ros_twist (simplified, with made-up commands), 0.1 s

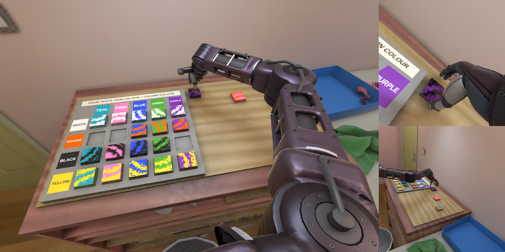R 619 -368 941, 0 1 -100, 93 -36 -1, 61, tips 12 2 105, 20 76 105, 5 76 105, -8 34 56, -18 33 50. Base. Head -31 50. Camera 117 -43 1378, 55 -33 -76, -52 -86 0

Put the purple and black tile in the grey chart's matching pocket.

twist: {linear: {x: 0.002, y: -0.006, z: -0.018}, angular: {x: 0.01, y: 0.01, z: -0.03}}
gripper: {position: 0.061}
thumb: {thumb_x: 0.000, thumb_y: 0.000, thumb_z: 0.000}
index: {index_x: 0.000, index_y: 0.000, index_z: 0.000}
middle: {middle_x: 0.000, middle_y: 0.000, middle_z: 0.000}
ring: {ring_x: 0.000, ring_y: 0.000, ring_z: 0.000}
little: {little_x: 0.000, little_y: 0.000, little_z: 0.000}
cmd_vel: {linear: {x: 0.000, y: 0.000}, angular: {z: 0.00}}
head: {pan: 0.00, tilt: 0.00}
